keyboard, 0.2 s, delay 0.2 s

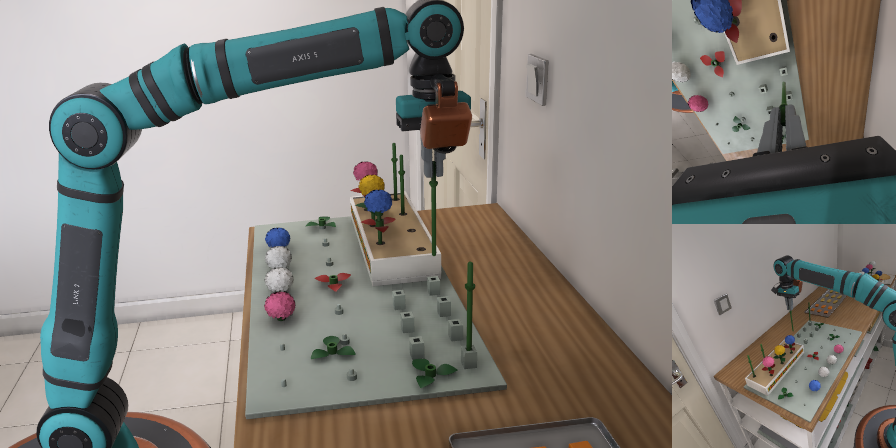R 138 346 1032, 0 100 -1, 99 0 10, 7. Camera 595, -3 39 92, 100 7 0

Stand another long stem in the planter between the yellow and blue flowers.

> a6 f2 w48 x3
